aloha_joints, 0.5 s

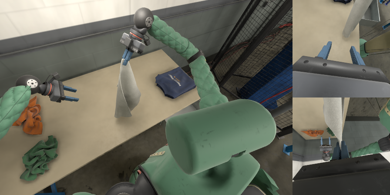R joints 81 38 -48 119 116 -89 161, 580 -32 1374, -16 59 -79, -97 -26 0, 3. L joints 86 66 -81 113 126 -69 -57, 678 242 1171, -11 -68 -72, -99 16 1, 59. Torso joints 746. Base. Camera 113 201 1828, 43 -38 -82, -56 -83 9
[1.495, 1.149, -1.414, 1.976, 2.192, -1.203, -0.993, 0.54, 1.418, 0.666, -0.844, 2.083, 2.022, -1.557, 2.815, 0.03, 0.746, 0.000, 0.000, 0.000]

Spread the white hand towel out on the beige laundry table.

[1.386, 1.093, -1.392, 1.982, 2.284, -1.065, -1.084, 0.51, 1.374, 0.683, -0.859, 2.111, 1.988, -1.533, 2.799, 0.01, 0.748, 0.000, 0.000, 0.000]
